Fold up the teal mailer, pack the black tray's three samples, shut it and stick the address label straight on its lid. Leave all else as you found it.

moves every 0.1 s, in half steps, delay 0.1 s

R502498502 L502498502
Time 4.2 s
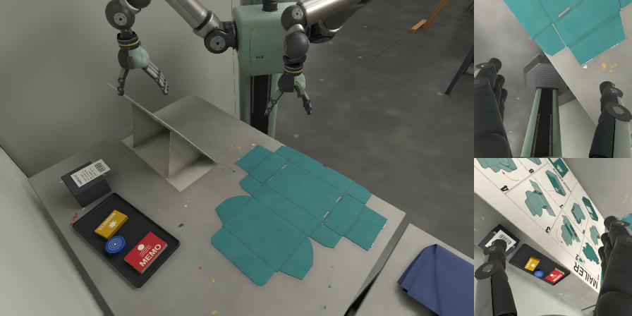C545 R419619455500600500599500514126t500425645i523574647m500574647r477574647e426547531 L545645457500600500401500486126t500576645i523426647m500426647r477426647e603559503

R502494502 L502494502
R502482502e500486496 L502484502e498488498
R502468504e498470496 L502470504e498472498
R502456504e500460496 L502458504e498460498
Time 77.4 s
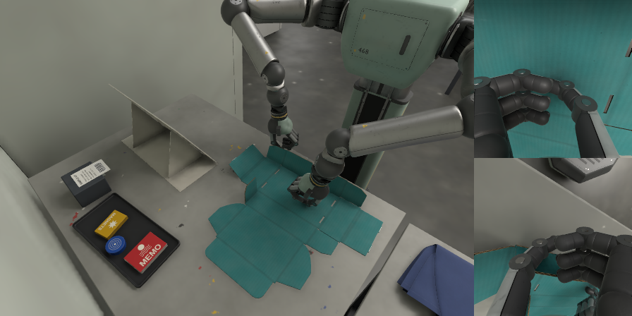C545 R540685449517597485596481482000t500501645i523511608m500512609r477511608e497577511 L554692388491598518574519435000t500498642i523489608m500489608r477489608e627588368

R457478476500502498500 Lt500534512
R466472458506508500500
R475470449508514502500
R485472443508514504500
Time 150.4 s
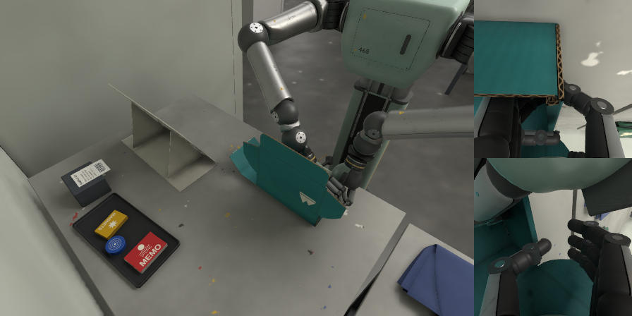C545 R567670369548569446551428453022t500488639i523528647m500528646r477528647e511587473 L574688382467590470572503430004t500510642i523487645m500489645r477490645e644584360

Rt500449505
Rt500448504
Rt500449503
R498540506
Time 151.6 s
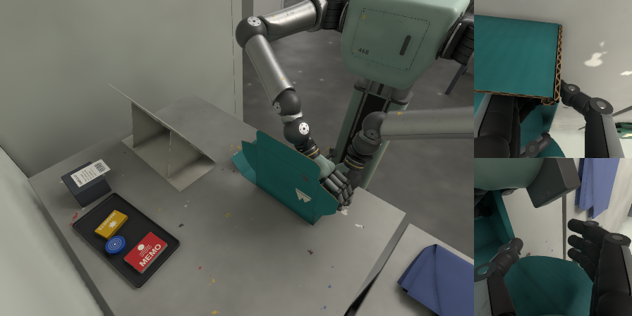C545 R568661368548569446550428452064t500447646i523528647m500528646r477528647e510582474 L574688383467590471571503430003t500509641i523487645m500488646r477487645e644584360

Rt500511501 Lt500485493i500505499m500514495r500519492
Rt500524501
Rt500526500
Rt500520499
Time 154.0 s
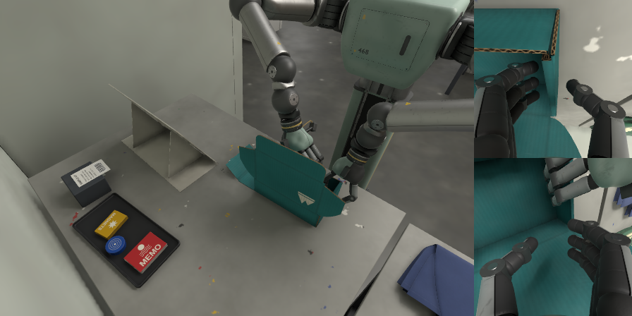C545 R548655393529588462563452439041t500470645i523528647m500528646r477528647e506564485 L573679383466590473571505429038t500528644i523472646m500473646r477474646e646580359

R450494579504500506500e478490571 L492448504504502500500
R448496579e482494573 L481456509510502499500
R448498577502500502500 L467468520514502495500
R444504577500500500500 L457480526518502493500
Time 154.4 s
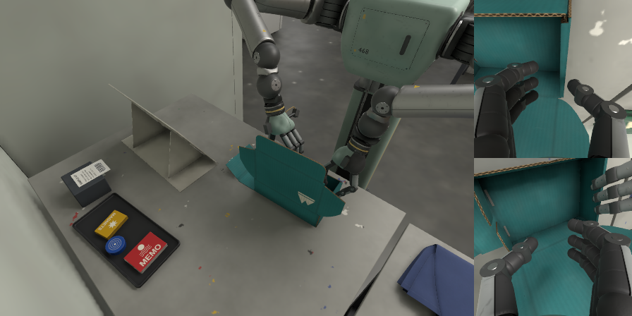C545 R536654410526589463565455438041t500470645i523528647m500528646r477528647e501561503 L570669384466592478570509429039t500529644i523472646m500472646r477472646e648573359

R440510573498500498500 L455490526521502491500
R438514571496500496500 L454496528521502491500
R438518569494500494500 L454496528521502491500
R436522569492500492500 L454496528523502491500
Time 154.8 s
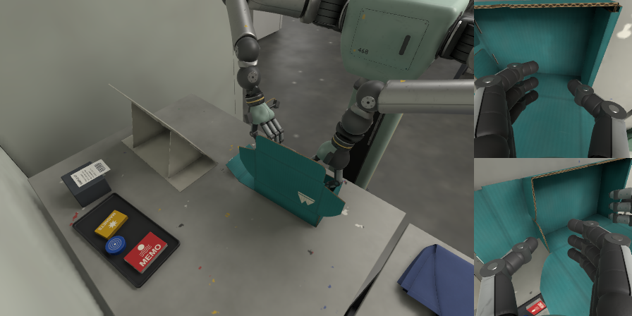C545 R522657425528588461564452439041t500470645i523528647m500528646r477528647e498565522 L559667390472596493569515430039t500529644i523472646m500472646r477472646e641572361

R436522567493500490500 L454494528523502491500e459504518
R436522567493500490500 L454496528523502491500e455504522
R443520561492500492500e507536558 L459494524518502493500
R466510538 L477496515512500497500
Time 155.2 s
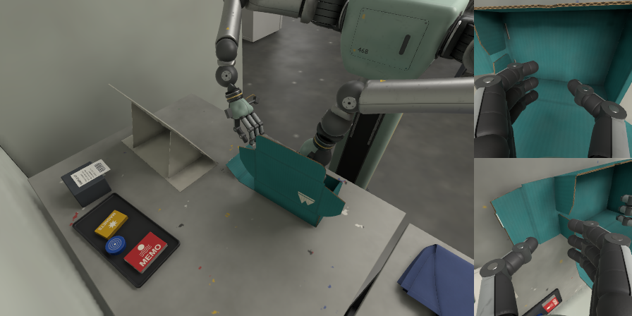C545 R508662440534583455560444443041t500470645i523528647m500528646r477528647e499571539 L549666397479597510570522432039t500529644i523472646m500472646r477472646e631573365

R491502512 L494498506
L504500498
hold
R502498500
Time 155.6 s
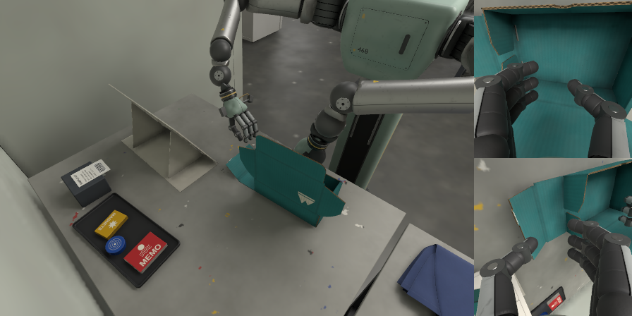C545 R505663442535582455560443443041t500470645i523528647m500528646r477528647e500575544 L546666398480597513570524433039t500529644i523472646m500472646r477472646e628574367

hold
L504498502
R502496500 L508498500
hold
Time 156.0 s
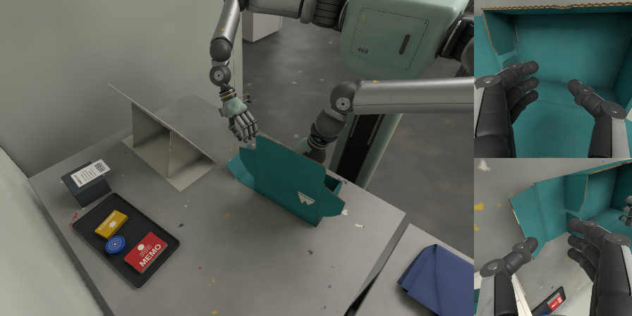C545 R504663443535582455559443443041t500470645i523528647m500528646r477528647e500575544 L547666398480597513570524433039t500529644i523472646m500472646r477472646e629574367

hold
R504498500498500500500
L502500502
R494506502 L502516500500498500500
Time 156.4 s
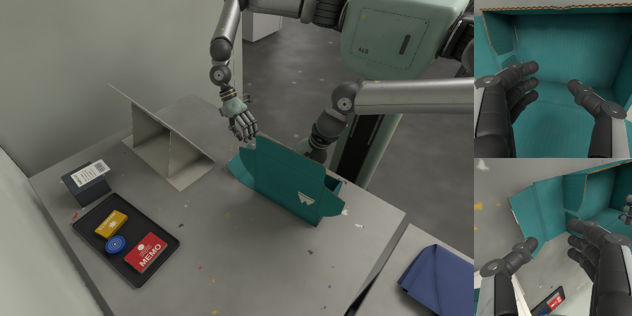C545 R505662442535581454559442444041t500470645i523528647m500528646r477528647e500575544 L547666398480597513570524433039t500529644i523472646m500472646r477472646e629574367

R482518501498496498500 L502546498500496500500
R474528501496494494500 L500568494500494500500
R470532502494494494500 L498574492500492500500
R472532502494494496500 L500568496500492500500
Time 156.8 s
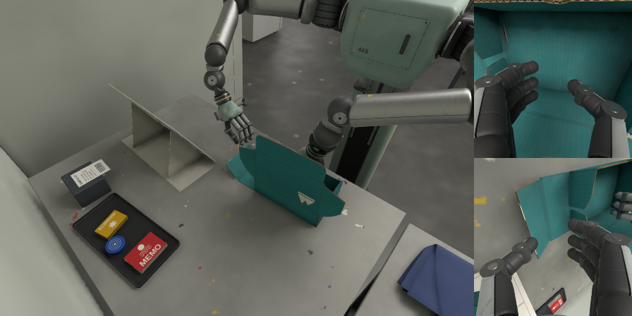C545 R500667443539579454559440447041t500470645i523528647m500528646r477528647e499576542 L547677397480597512572523435039t500529644i523472646m500472646r477472646e628580367

R476530503496494496500 L502562498500494502500
R484532501496494498500 L502552498500496502500
R492532498e495524480 L502534498
R498532498498500498500e497526482 L504526500e492510506
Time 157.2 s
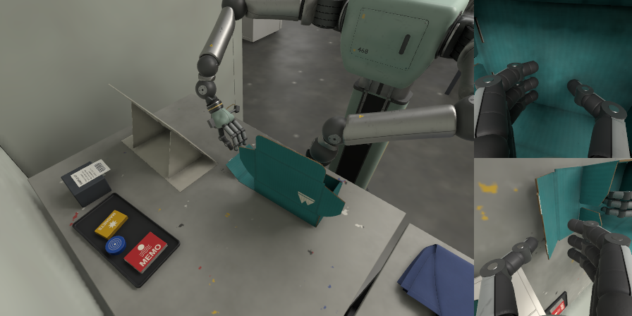C545 R495674443543577453560436451041t500470645i523528647m500528646r477528647e498580537 L546689396479597511575524438038t500528644i523472646m500472646r477472646e627589368

R500534496 L504534502
R500526496500500500500 L502536504t500505503
R500514496 L500534504t500508504
Lt500510506
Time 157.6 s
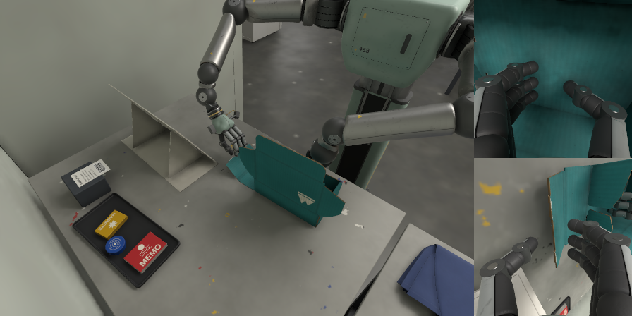C545 R495680442544576453559436452041t500470645i523528647m500528646r477528647e497584534 L547690395480598510575522438033t500523641i523472646m500472646r477472646e625589369

Lt500512506
R500498500 Lt500514507
L498532508504500504500t500515507
Lt500516507
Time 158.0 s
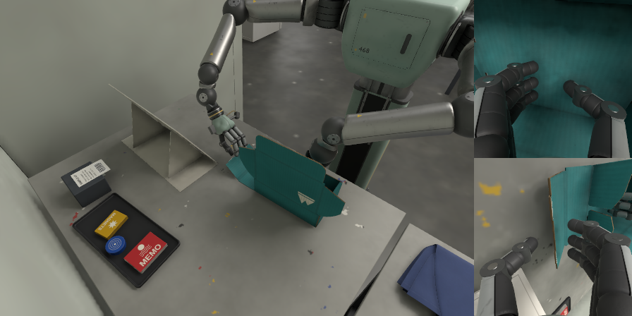C545 R495681442544576452559436452041t500470645i523528647m500528646r477528647e497584534 L547690395481598510576521438033t500524641i523472646m500472646r477472646e625589369

Lt500517507
Lt500517506
R498500498 Lt500518506
R498500494 Lt500518506
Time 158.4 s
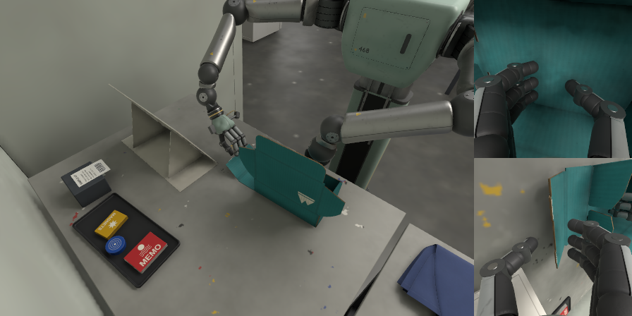C545 R495681442544576452559436452041t500470645i523528647m500528646r477528647e497584534 L547689396481598509576521438036t500526644i523472646m500472646r477472646e624588369

hold
Lt500518505
hold
Lt500518504
L504540502
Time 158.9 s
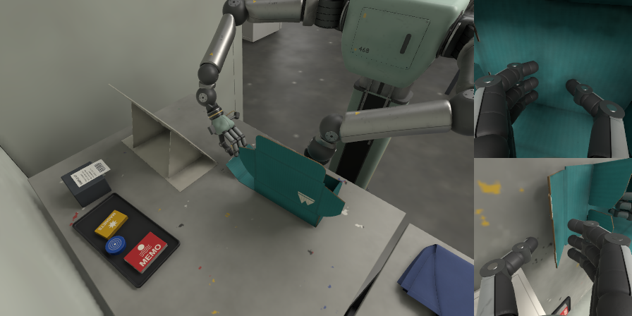C545 R495681442544576452559436452041t500470645i523528647m500528646r477528647e497584533 L546689396481598509576520438037t500527645i523472646m500472646r477472646e624588370

R498500498 L504536502t500519504
L504530502
hold
hold
Lt500517503
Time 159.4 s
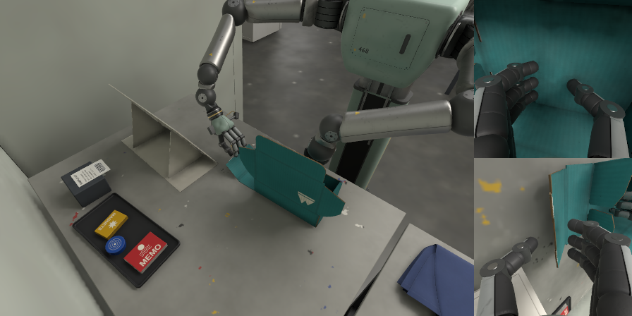C545 R495681442544576452559436452041t500470645i523528647m500528646r477528647e497584533 L546689396481598509576521438038t500529645i523472646m500472646r477472646e624588370

hold
R502502496
R511516491 Lt500516502
R519526485
R525522479 Lt500515502
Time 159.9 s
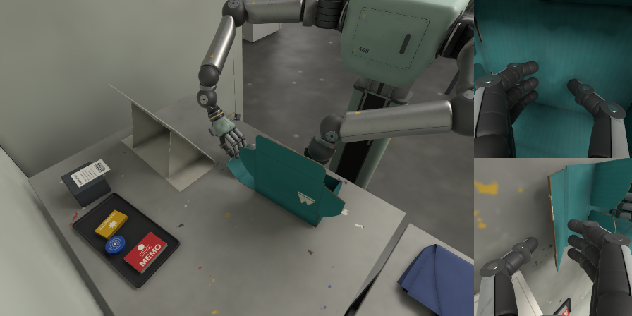C545 R496683441544576452559435452041t500470645i523528647m500528646r477528647e497585533 L546689396480598510576521438039t500529645i523472646m500472646r477472646e624588369

R531512474
R534504472 Lt500514503
R534502472
R534500472
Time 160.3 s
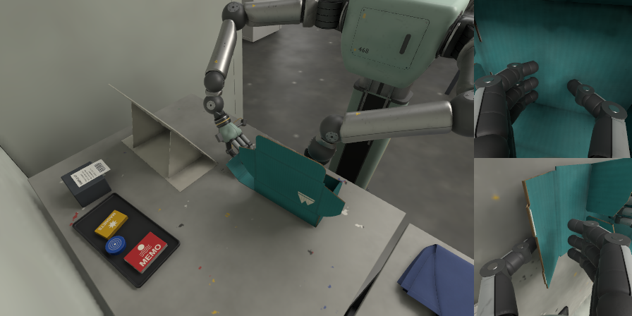C545 R503685435544576452559436452040t500470645i523528647m500528646r477528647e497587530 L546689396480598510576521438039t500529644i523472646m500472646r477472646e624588369

R531500474
R521492479 Lt500514503
R513482489 Lt500513503
R508474492
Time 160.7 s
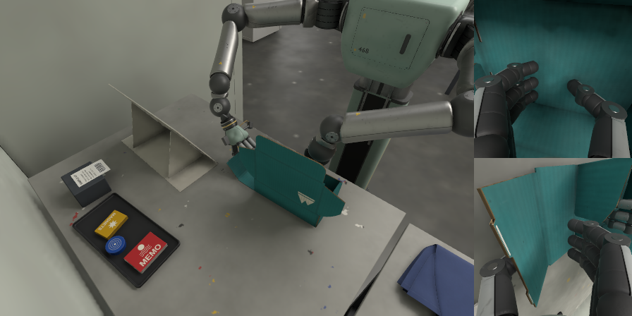C545 R508684431544576453559436452041t500470645i523528647m500528646r477528647e497588527 L546689396480598510576521438038t500529644i523472646m500472646r477472646e624588369

R509470490
R513466487
R517464485t500502499e498482498 Lt500513504
R521462481e496478494
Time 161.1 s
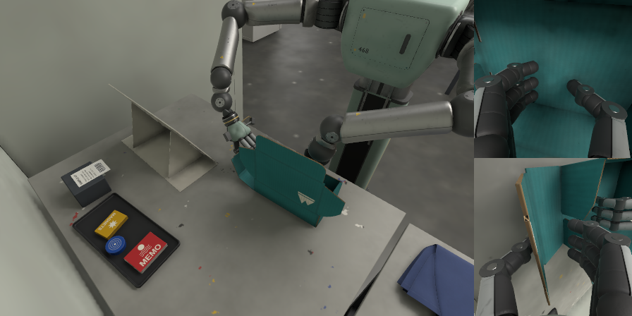C545 R510677429544576452559436452042t500468645i523528647m500528646r477528647e497586529 L546689396480598510576521438038t500528644i523472646m500472646r477472646e624588369

R525464477t500503499e498484492
R529466474t500504499
R534468470
R534472470
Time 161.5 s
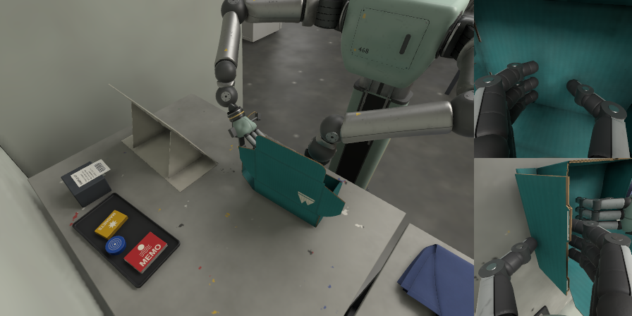C545 R516669425544576453559436451041t500469645i523528647m500528646r477528647e497582528 L546689396480598510576521438038t500528644i523472646m500472646r477472646e624588369

R529480474t500503500 Lt500513504
R525486477
R517488485502500502500
R488474507509500511500
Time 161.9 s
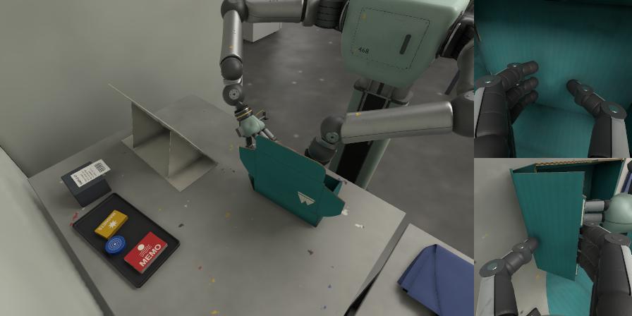C545 R522665420544577453560436451040t500471645i523528647m500528646r477528647e497581525 L546689396480598510576521438037t500528644i523472646m500472646r477472646e624588369

R460456530515500519500
R445456547515500519500
R437468555513500515500e505464526
R429490558502500500500t500499500e506488540
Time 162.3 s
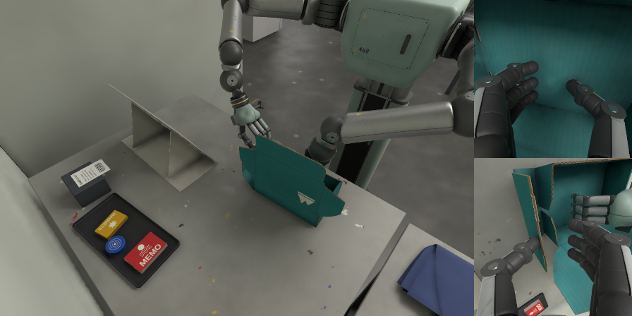C545 R513657427534585460567448446039t500472645i523528647m500528646r477528647e497574527 L546689396480598510576521438037t500527644i523472646m500472646r477472646e624588369

R427512558491500487500e505514552 Lt500514504
R431534558485500479500
R441546551481500477500
R462560530483500479500t500499500
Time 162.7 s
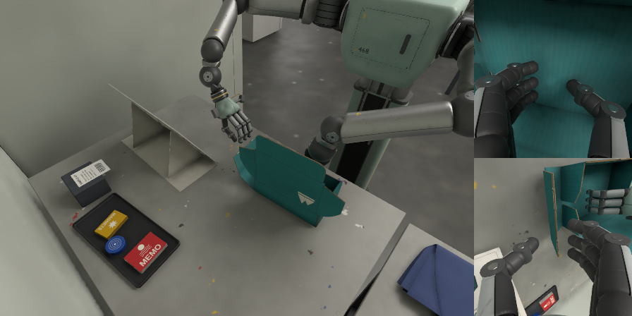C545 R498661440542579454561438450039t500471645i523528647m500528646r477528647e498575537 L546689396480598510576521438037t500528644i523472646m500472646r477472646e624588369

R483572513487500483500 Lt500514504
R498576500491500489500
R504570496492500492500
R504542496
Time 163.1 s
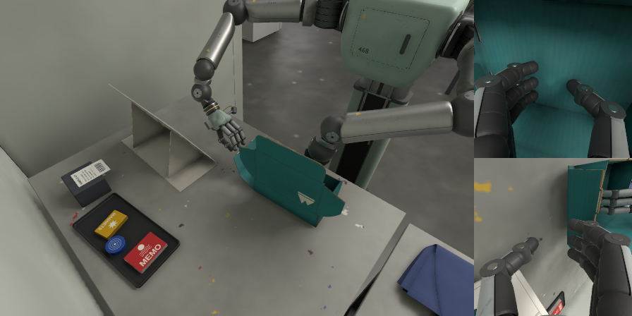C545 R494676442551568448553427457040t500471645i523528647m500528646r477528647e498585536 L546689396480598510576521438037t500528644i523472646m500472646r477472646e624588369

R502512500498502498500
hold
hold
R521496481
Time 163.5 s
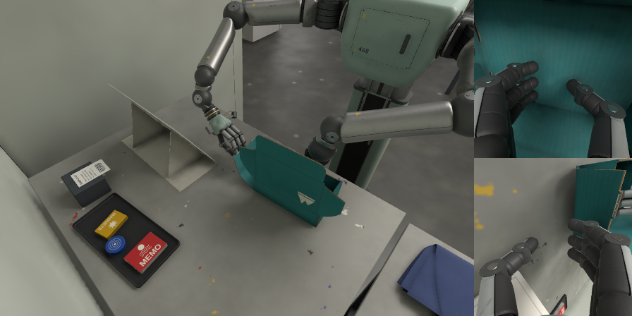C545 R495679442552566446552425458040t500471645i523528647m500528646r477528647e498588535 L546689396480598510576521438038t500528644i523472646m500472646r477472646e624588369

R542492462
R550484457e499492490
R546476460 Lt500514503
R544472460
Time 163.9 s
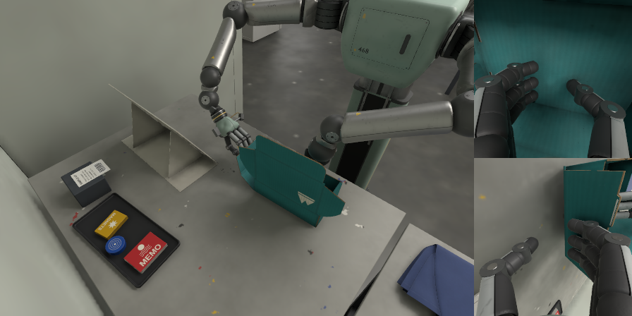C545 R503677435552567446552426458040t500471645i523528647m500528646r477528647e498588534 L546689396480598510576521438037t500528644i523472646m500472646r477472646e624588369

R544474462
R546478460
R548486459i500501500
R550496459500502502500
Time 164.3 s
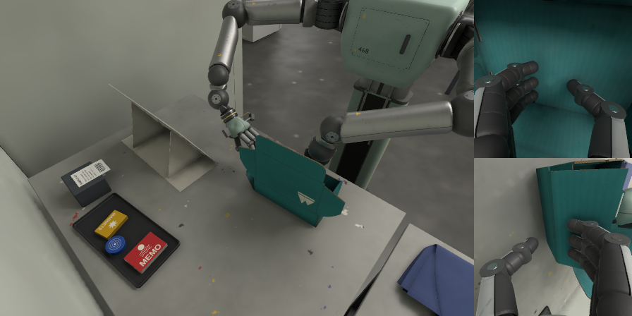C545 R513671427552566446552426458040t500471645i523527646m500528646r477528647e497586532 L546689396480598510576521438038t500528644i523472646m500472646r477472646e624588369

R550506459500504506500
R548516465501506514500i500502501
R541524474505510522500e499500482
R525518485503508516500e499494486
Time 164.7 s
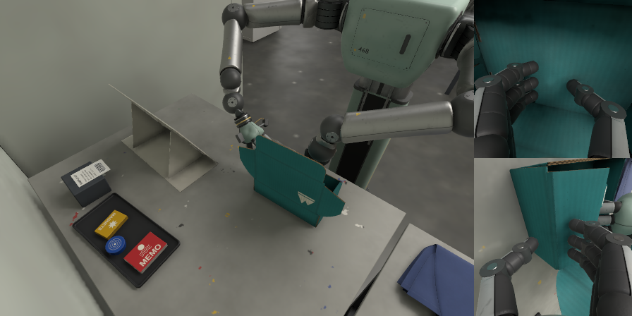C545 R523673420545570445555430455040t500471645i523529647m500528646r477528647e497588528 L546689396480598510576521438038t500528644i523472646m500472646r477472646e624588369

R510508495i500498500e500498496
hold
R500506500i500496500 Lr500498501
R500506500502500504500t500501500i500499500m500499500r500498500
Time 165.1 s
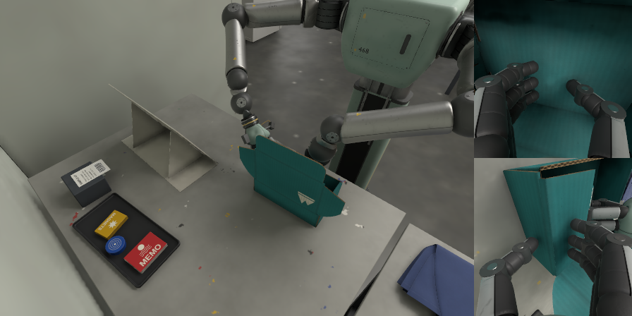C545 R525674418540573444557432453040t500471645i523531647m500528646r477528647e497587527 L546689396480598510576521438037t500527644i523472646m500472646r477473646e624588369

R504508500507502514500t500504500m500495500r500495500 Lt500515504r500498501
R508510500511506525500r500495500
R508510500510506531500t500504500i500499500m500501500r500495500 Lr500499500
R508512502512506531500t500504500m500501500
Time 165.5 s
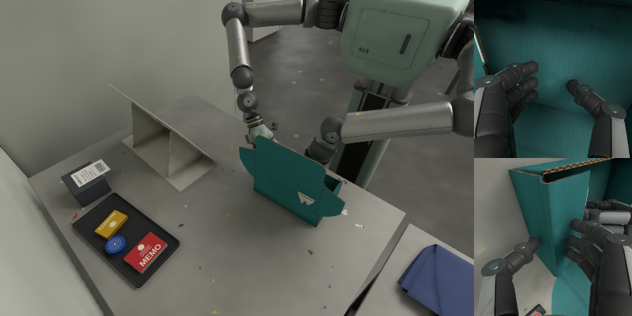C545 R526676419529579447563442449035t500473645i523531647m500526646r477524647e497586525 L546689396480598510576521438037t500528644i523472646m500472646r477472647e624588369

R506514502510506533500t500502500i500498500m500498500 Lr500500499
R506518502508506533500t500504499i500496499m500496499r500498499
R504522504506506532500t500504499i500495499m500495499r500497499
R502524504504502532500r500497499e504496456
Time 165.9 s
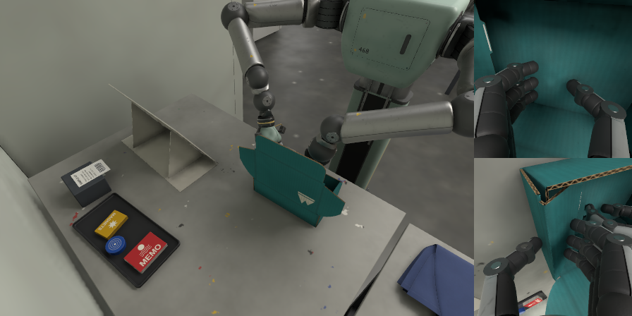C545 R527679419507587451572461442031t500476644i523530646m500525646r477522646e497584519 L546689396480598510576521438037t500528644i523472646m500472646r477472646e624588369

R502526502502492530500m500497500e502502464
R500526502499484524500t500502500i500497500m500497500r500497500e501512486
R498518504499488514500t500503499i500496500m500496500e498506496
Rt500504499i500496500m500496500r500497500e498500498
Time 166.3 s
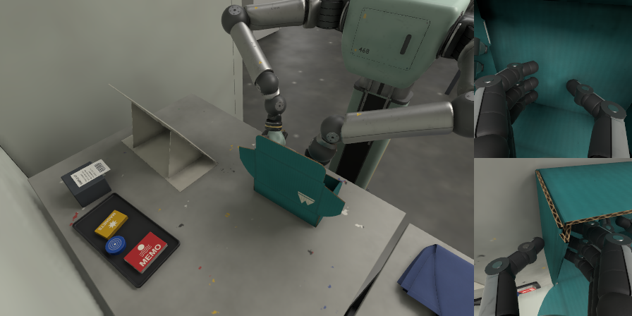C545 R527683420493587450581476447027t500479644i523528646m500524646r477520646e497585513 L546689396480598510576522438037t500527644i523472646m500472646r477472646e624588369

Rt500505499i500494499m500495499r500496499
Rt500505499i500494499m500494499r500496499
Rt500505499i500493499m500494499r500495499
Rt500506499i500493499m500493499r500495499
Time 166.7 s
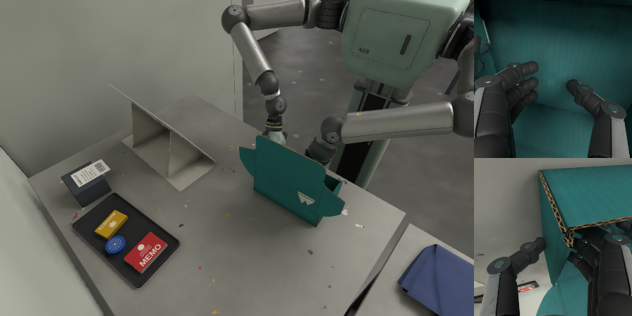C545 R527683420493586450582477448022t500483643i523527646m500522646r477518646e497585513 L546689396480598510576522438037t500528644i523472646m500472646r477472646e624588369

Rt500506498i500492499m500493499r500494499
Rt500507497m500492498r500493498 Lt500516503
Rt500509497i500491498m500491498r500493498
Rr500492498
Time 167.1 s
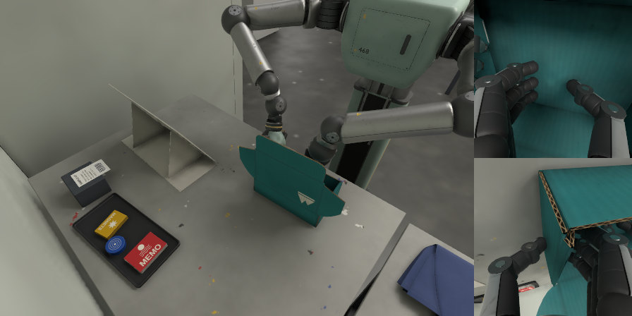C545 R527683420493586450582477448020t500484643i523525647m500521646r477517646e497585513 L546689396480598510576522438037t500528644i523472646m500472646r477472646e624588369

Rt500510497i500491498m500491498
Rt500510496m500491497r500492497 Lt500515504
Rt500511496i500491498m500490497r500491497
R498506502504502502500t500512495i500491498
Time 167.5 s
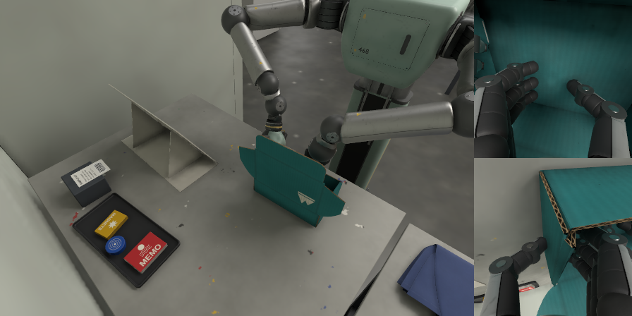C545 R527684420493586450582477448018t500484643i523524647m500520647r477516646e497585513 L546689396480598510576522438038t500528644i523472646m500472646r477472646e624588369

R496508502508506508500i500490498m500490497r500491497
R496510502511508513500t500514494i500489497m500488496r500489496
R496512502511508513500
R496514502511510513500t500514494m500489497r500488496
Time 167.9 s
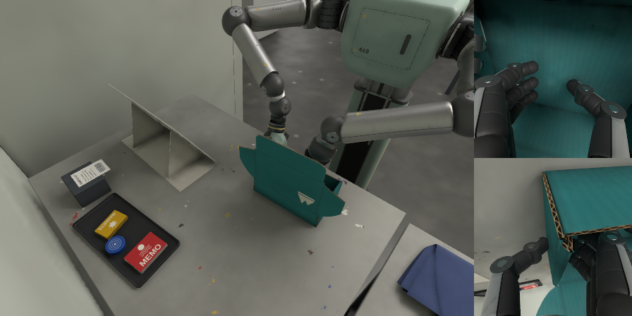C545 R527684420485588455581485444013t500487642i523520646m500518646r477515646e498585507 L546689396480598510576522438038t500528644i523472646m500472646r477472646e624588369

R496514502513510513500
R496514502510506509500t500513494m500490497r500488496
R496512500t500514494i500494499m500490497r500487496
hold
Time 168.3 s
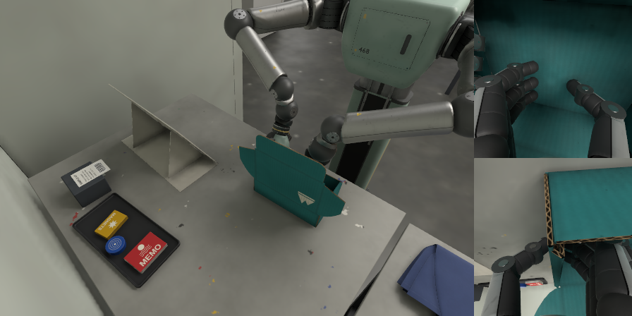C545 R526685420476589461580495440007t500490641i523516644m500514645r477513645e500584498 L546689396480597510575522438037t500528644i523472646m500472646r477472646e624588369

Rt500515493m500490497r500487496
Rt500516492i500494498m500490497r500486495
hold
Rt500517491i500494498m500489496r500485494
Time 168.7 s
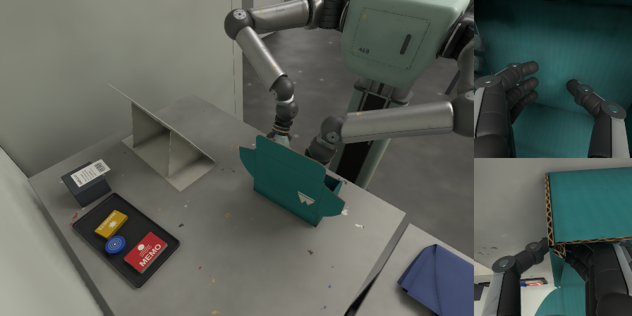C545 R526685421476589461580495440006t500490641i523515645m500514645r477512645e500584497 L546689396480598510575522438038t500528644i523472646m500472646r477472646e624588369

L504516500
L506488500
L506458500
L502432502t500507501
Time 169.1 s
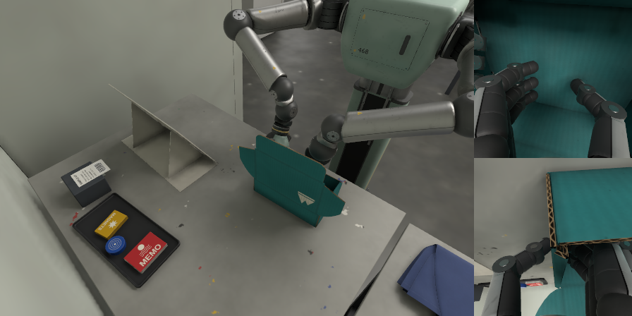C545 R526686421477589462580495440004t500492640i523514644m500513644r477512645e500584497 L547687396480597510575522438047t500537647i523472646m500472646r477472646e625588369

L490428507506500506500t500494498
L465438518511500513500t500490497e502478494
L446450527515500517500t500490497e496490502
L438456531515500521500
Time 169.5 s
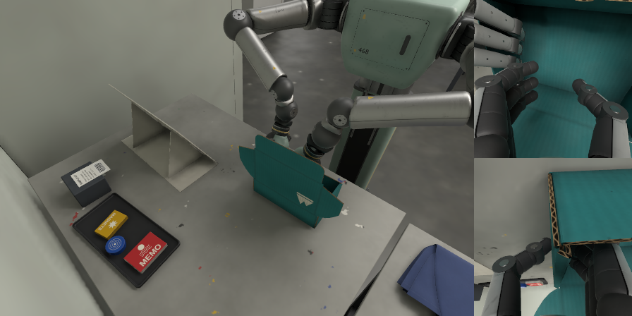C545 R526686420476589462580495440004t500491640i523514644m500513644r477511645e500584497 L541673399473595516574531440045t500535646i523472646m500472646r477472646e628582367

L436462533517500521500
Rt500515493i500495499m500490497 L436464533519500523500t500498500
L440472535519500523500
L446482533521500525500
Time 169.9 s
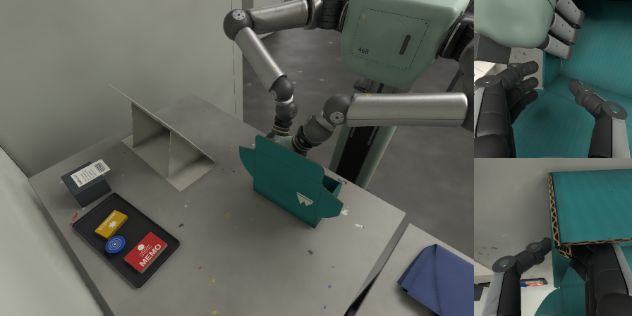C545 R526686420476589462580495440004t500491640i523514644m500513645r477511645e500584497 L526664406458587528567550445040t500530645i523472646m500472646r477472646e627584368

L454494534521500525500
L460500532521500527500e512548499
L469502526517500521500e506540502
L485502513509500513500e502526502
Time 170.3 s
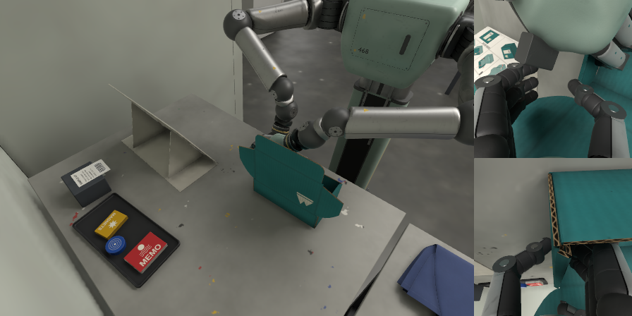C545 R526686420476589462580495440004t500491641i523514645m500513645r477511645e500584497 L516663414444573540556568453040t500530645i523472646m500472646r477472646e627592368

L498500504e500508500
hold
hold
hold
hold
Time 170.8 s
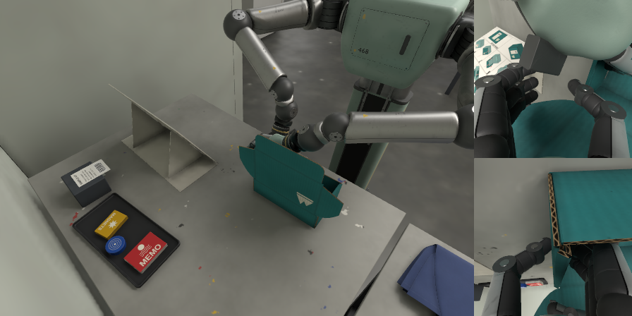C545 R526686420476589462580495440004t500491641i523514645m500513645r477511645e500584497 L515663415442570541554571455040t500530645i523472646m500472646r477472646e628595368

L502500498
hold
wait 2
L502514500
L502528500
